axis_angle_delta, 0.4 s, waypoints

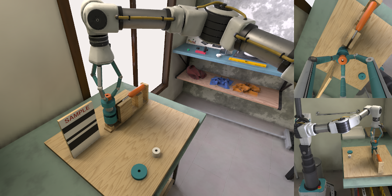R 692 -71 192, 0 0 -100, -100 -8 0, 26, tips 0 -21 198, 16 8 199, -16 10 198. Base. Camera 246 249 554, 50 -65 -57, -79 -62 1

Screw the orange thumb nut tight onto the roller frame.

position: 0.1 0.2 -0.1; rotation: 0.00 0.00 -1.00 59.4; gripper: 1.1; thumb: 0.0 1.1 -0.3; index: -1.6 -0.8 -0.6; middle: 1.5 -0.9 -0.5
base: 0.0 0.0 0.0
